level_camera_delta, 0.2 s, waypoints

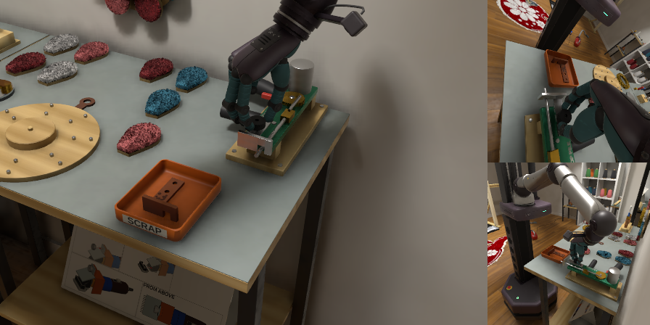R 38 439 702, 0 100 0, -88 -1 -48, 23, tips 15 27 124, 24 65 125, 7 65 125, -10 41 66, -22 39 59. Base. Camera 519, 2 60 80, 100 -4 0

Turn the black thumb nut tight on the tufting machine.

R499501499501566499483t500506499i500495500m500496500r500500500l500500499 B499500500
